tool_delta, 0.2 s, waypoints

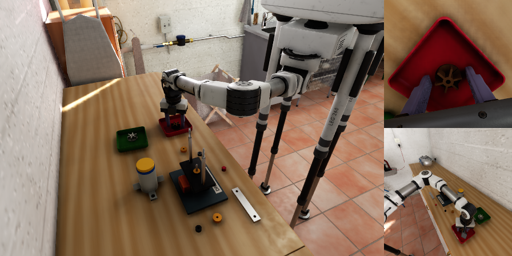R -88 617 864, 0 100 0, 98 0 -18, 56. Base. Camera 1561, -1 60 80, 100 2 0

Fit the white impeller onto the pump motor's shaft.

R499499485 B500500500
